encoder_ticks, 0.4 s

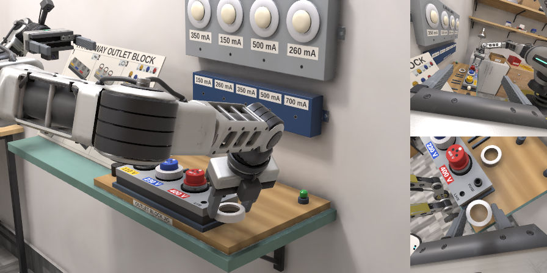R joints 90 82 -105 102 -65 59 -63, 410 -335 68, 15 49 -86, 95 -30 -1, 56. L joints 21 41 12 109 -54 85 -46, 386 207 293, 8 -99 -7, -100 -8 1, 110. Torso joints 373. Camera -225 -1053 506, 60 74 -30, 78 -63 0
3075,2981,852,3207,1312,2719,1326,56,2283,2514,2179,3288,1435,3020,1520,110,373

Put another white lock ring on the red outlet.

3138,2951,922,3252,1310,2818,1422,45,2283,2514,2179,3287,1435,3020,1520,110,373
